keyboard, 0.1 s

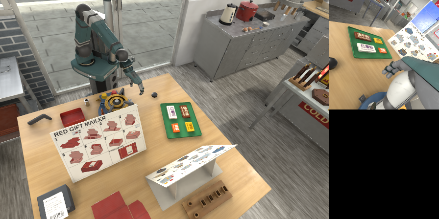R -73 858 882, 1 100 0, 75 0 -67, 81, tips 15 -1 124, 24 94 125, 6 94 125. Base. Camera 1007, 10 76 64, 99 -13 0

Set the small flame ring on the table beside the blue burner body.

> a17 r5 s13 e2
